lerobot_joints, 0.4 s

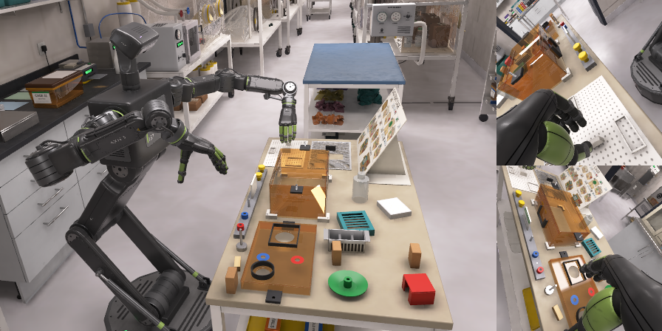R joints 121 79 -98 108 115 -74 -17, 413 -307 1111, -1 0 -100, 65 76 0, 96, tips 15 -12 123, 21 106 124, 4 106 125, -13 107 122, -28 104 102. L joints 75 72 -84 59 128 -85 -98, 434 490 892, -1 -1 -100, -16 99 -1, 21, tips 15 -29 125, 21 -65 126, 4 -65 125, -12 -66 122, -27 -68 109. Torso joints 407. Base. Camera 924 -1300 1665, -31 84 -44, 94 33 -5
{"right_j1.pos": 121.5, "right_j2.pos": 78.5, "right_j3.pos": -98.3, "right_j4.pos": 108.5, "right_j5.pos": 114.8, "right_j6.pos": -74.1, "right_j7.pos": -17.5, "right_grip.pos": 100, "right_thumb_x.pos": 15.0, "right_thumb_y.pos": -12.1, "right_thumb_z.pos": 123.1, "right_index_x.pos": 21.1, "right_index_y.pos": 105.7, "right_index_z.pos": 124.2, "right_middle_x.pos": 4.0, "right_middle_y.pos": 106.4, "right_middle_z.pos": 125.3, "right_ring_x.pos": -12.5, "right_ring_y.pos": 106.7, "right_ring_z.pos": 121.6, "right_little_x.pos": -28.2, "right_little_y.pos": 104.4, "right_little_z.pos": 102.2, "left_j1.pos": 74.9, "left_j2.pos": 71.7, "left_j3.pos": -84.1, "left_j4.pos": 59.4, "left_j5.pos": 127.8, "left_j6.pos": -84.8, "left_j7.pos": -98.2, "left_grip.pos": 22, "left_thumb_x.pos": 14.7, "left_thumb_y.pos": -28.6, "left_thumb_z.pos": 124.6, "left_index_x.pos": 21.0, "left_index_y.pos": -65.1, "left_index_z.pos": 125.6, "left_middle_x.pos": 4.1, "left_middle_y.pos": -65.0, "left_middle_z.pos": 125.4, "left_ring_x.pos": -12.4, "left_ring_y.pos": -65.7, "left_ring_z.pos": 121.7, "left_little_x.pos": -27.3, "left_little_y.pos": -67.9, "left_little_z.pos": 109.1, "t1.pos": 407.2, "forward.pos": 0.0, "left.pos": 0.0, "turn_left.pos": 0.0}

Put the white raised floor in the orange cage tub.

{"right_j1.pos": 121.5, "right_j2.pos": 78.5, "right_j3.pos": -98.3, "right_j4.pos": 108.5, "right_j5.pos": 114.8, "right_j6.pos": -74.2, "right_j7.pos": -17.4, "right_grip.pos": 100, "right_thumb_x.pos": 14.9, "right_thumb_y.pos": -12.0, "right_thumb_z.pos": 123.1, "right_index_x.pos": 21.1, "right_index_y.pos": 105.6, "right_index_z.pos": 124.3, "right_middle_x.pos": 3.9, "right_middle_y.pos": 106.3, "right_middle_z.pos": 125.3, "right_ring_x.pos": -12.6, "right_ring_y.pos": 106.7, "right_ring_z.pos": 121.6, "right_little_x.pos": -28.2, "right_little_y.pos": 104.3, "right_little_z.pos": 102.2, "left_j1.pos": 73.6, "left_j2.pos": 70.3, "left_j3.pos": -84.1, "left_j4.pos": 57.0, "left_j5.pos": 127.5, "left_j6.pos": -85.2, "left_j7.pos": -100.8, "left_grip.pos": 22, "left_thumb_x.pos": 14.7, "left_thumb_y.pos": -28.3, "left_thumb_z.pos": 124.7, "left_index_x.pos": 21.0, "left_index_y.pos": -64.9, "left_index_z.pos": 125.2, "left_middle_x.pos": 4.1, "left_middle_y.pos": -65.2, "left_middle_z.pos": 125.5, "left_ring_x.pos": -12.4, "left_ring_y.pos": -65.6, "left_ring_z.pos": 121.7, "left_little_x.pos": -27.3, "left_little_y.pos": -67.9, "left_little_z.pos": 109.0, "t1.pos": 407.2, "forward.pos": 0.0, "left.pos": 0.0, "turn_left.pos": 0.0}
